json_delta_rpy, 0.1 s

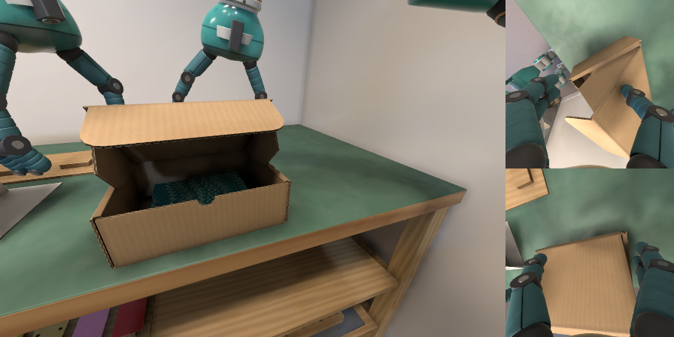R 546 -98 1004, 23 18 -96, -15 -96 -21, 126, tips 0 -74 145, 12 73 146, -12 73 147. L 457 75 998, -5 -14 -99, 85 -53 3, 91, tips 0 56 145, 12 -53 146, -12 -53 147. Base. Head -20 25. Camera 195 -31 1060, 85 -31 -42, -34 -94 0

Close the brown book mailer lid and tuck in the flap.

{"right": {"position": {"x": 8.8, "y": 10.8, "z": -6.9}, "rotation": {"roll": -1.5, "pitch": 0.5, "yaw": 3.4}}, "left": {"position": {"x": -1.1, "y": -3.1, "z": 1.5}, "rotation": {"roll": 0.4, "pitch": 2.0, "yaw": 3.6}, "grip": 0.68, "thumb": {"thumb_x": 0.0, "thumb_y": -1.6, "thumb_z": 0.5}}}
